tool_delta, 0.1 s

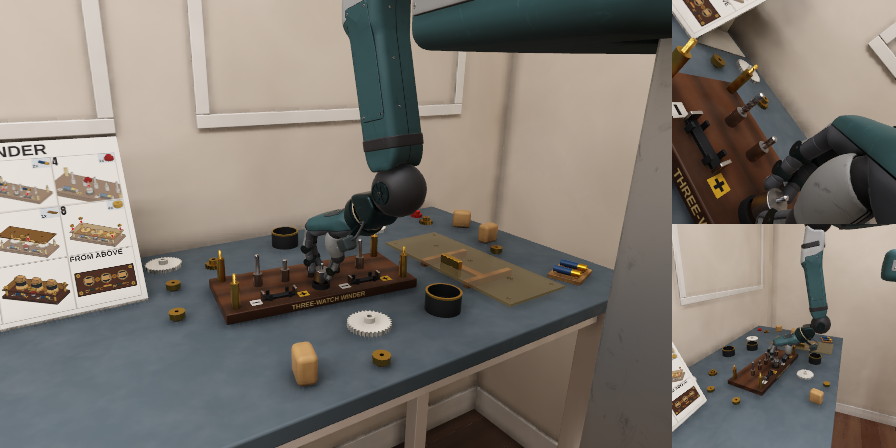R -23 329 774, -11 96 26, -69 -26 68, 16, tips 15 31 125, 24 61 126, 6 62 125. Base. Camera 385, 0 31 95, 100 -1 0

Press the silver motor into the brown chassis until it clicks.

R501499504501501501485t503516496i498490497m500494498
